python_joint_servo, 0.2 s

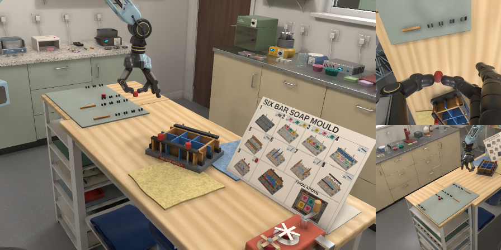R joints 7 42 -15 99 15 45 2, 696 -204 165, -6 3 -100, 85 -52 -7, 13, tips 0 -21 158, 30 96 176, 0 16 160, -30 95 176. Torso joints 629. Camera -442 -1201 681, 77 49 -40, 55 -83 5
arm.servo_j([0.116, 0.730, -0.269, 1.735, 0.261, 0.781, 0.033])
arm.gripper.move(0.013)
arm.move_thumb(0.000, -0.021, 0.158)
arm.move_index(0.030, 0.096, 0.176)
arm.move_middle(0.000, 0.016, 0.160)
arm.move_ring(-0.030, 0.095, 0.176)
torso.move(0.629)

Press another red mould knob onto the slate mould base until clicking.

arm.servo_j([0.206, 0.768, -0.272, 1.657, 0.242, 0.829, -0.041])
arm.gripper.move(0.001)
arm.move_thumb(0.000, -0.013, 0.154)
arm.move_middle(0.000, 0.005, 0.155)
